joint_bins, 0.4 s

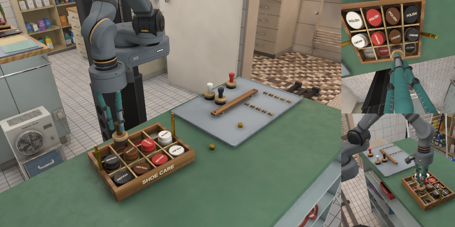R joints -6 61 35 99 -14 54 -101, 438 -295 127, -1 1 -100, 52 -85 -1, 25. Torso joints 820. Base. Camera 1102 -609 602, -66 53 -53, 65 76 -5

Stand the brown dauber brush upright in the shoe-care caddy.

127 129 134 129 130 120 130 44 128 128 128 128
